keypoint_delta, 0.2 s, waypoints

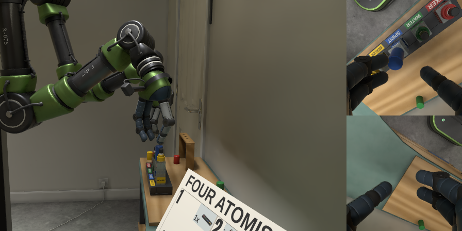R -41 176 750, 0 100 0, -69 0 73, 28, tips 0 -23 145, 12 22 146, -12 22 147. L -37 238 1075, -3 100 -4, 59 5 80, 37, tips 0 28 145, 12 -27 146, -12 -26 146. Base. Camera 1251, 0 16 99, 100 -3 0

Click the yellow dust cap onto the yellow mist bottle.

R500500500497500503503500497t500500500i500500500m500500500 L491498555500499505496499497t500500500i500500500m500500500 B500500500
